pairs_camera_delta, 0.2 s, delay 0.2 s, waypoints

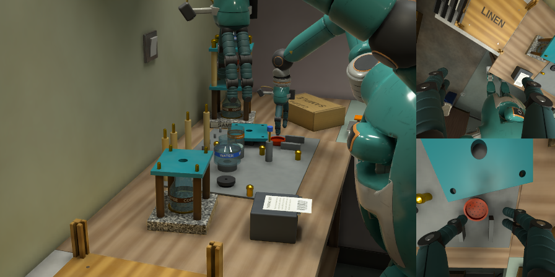R 247 -41 1964, 0 94 34, 26 -33 91, 63, tips 0 -42 146, 12 38 147, -12 38 147. L 37 -95 943, 1 94 34, -16 -34 93, 126, tips 0 75 145, 12 -74 147, -12 -74 147. Base. Camera 703, -1 -94 -34

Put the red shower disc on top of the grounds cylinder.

R: position x=-10 y=+9 z=-18 rotation rx=+0.1 ry=-2.5 rz=-1.0 grip=-8 thumb thumb_x=+0 thumb_y=+3 thumb_z=+0 index index_x=+0 index_y=-1 index_z=+0 middle middle_x=+0 middle_y=+0 middle_z=+0 | L: position x=+0 y=-1 z=-1 rotation rx=+0.2 ry=-0.1 rz=+0.1 | base forward=+0 left=+0 turn_left=+0.0
